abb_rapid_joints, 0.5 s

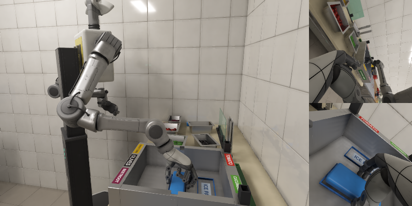R joints -38 26 30 106 32 -53 16, 165 -680 32, -7 6 -100, 74 -67 -9, 59, tips 12 11 134, 26 85 136, 7 86 135, -11 47 60. L joints -38 28 -33 138 87 -60 33, 98 -16 214, -55 -80 24, -68 59 43, 104, tips 9 10 133, 25 -112 135, 6 -113 135, -11 -113 131. Torso joints 905. Base. Camera -255 -1215 490, 49 84 -21, 86 -51 -1
T_ROB_R: MoveAbsJ [-38.4,25.6,29.7,106.4,31.7,-52.9,16.2], vmax, fine, tool0;
T_ROB_R: g_MoveTo 59.0;
T_ROB_R: Set_thumb [12.0,10.6,134.0];
T_ROB_R: Set_index [26.1,85.5,135.5];
T_ROB_R: Set_middle [6.9,86.2,135.2];
T_ROB_R: Set_ring [-11.0,46.9,60.3];
T_ROB_L: MoveAbsJ [-38.2,27.9,-33.2,138.2,86.6,-59.9,33.1], vmax, fine, tool0;
T_ROB_L: g_MoveTo 103.7;
T_ROB_L: Set_thumb [8.8,9.9,133.1];
T_ROB_L: Set_index [24.9,-112.4,134.9];
T_ROB_L: Set_middle [6.5,-112.6,135.3];
T_ROB_L: Set_ring [-11.4,-113.3,131.3];
Set_torso [904.7];
Set_base [0.0,0.0,0.0];

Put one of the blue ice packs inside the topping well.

T_ROB_R: MoveAbsJ [-39.5,26.4,30.5,108.9,32.4,-54.8,17.2], vmax, fine, tool0;
T_ROB_R: g_MoveTo 62.1;
T_ROB_R: Set_thumb [11.9,11.2,134.0];
T_ROB_R: Set_index [26.1,89.8,135.6];
T_ROB_R: Set_middle [6.9,89.3,135.1];
T_ROB_R: Set_ring [-11.0,44.1,70.2];
T_ROB_L: Set_index [24.9,-112.5,134.8];
T_ROB_L: Set_middle [6.5,-112.5,135.3];
